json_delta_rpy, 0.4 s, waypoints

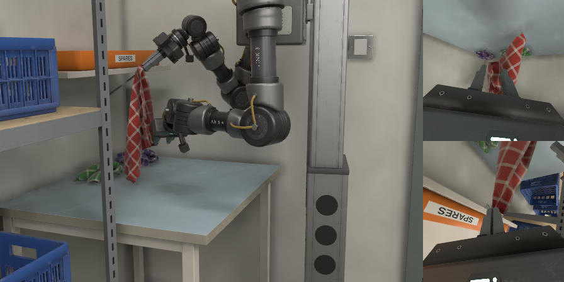R 475 -76 1188, 72 31 -62, -66 59 -46, 2. L 401 2 954, 50 -68 -53, 82 57 4, 32. Base. Camera -79 1489 1236, 21 -96 -18, -98 -21 -1

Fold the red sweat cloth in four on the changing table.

{"right": {"position": {"x": 0.2, "y": 0.2, "z": -0.1}, "grip": 0.03}, "left": {"position": {"x": 17.1, "y": -6.0, "z": -0.9}, "rotation": {"roll": -0.6, "pitch": -2.8, "yaw": -7.2}}}
